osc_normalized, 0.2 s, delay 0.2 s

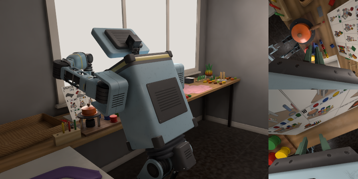R 449 -351 102, 0 0 -100, -24 -97 0, 40. L 530 63 288, -1 0 -100, 77 -63 -1, 11. Base. Camera -740 801 584, 71 -66 -22, -69 -72 -4

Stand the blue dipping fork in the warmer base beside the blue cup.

[0.000, 0.000, 0.000, 0.000, 0.000, 0.000, 0.27, 0.062, -0.176, -0.158, 0.004, -0.007, 0.014, 0.85, 0.000, 0.000, 0.000]
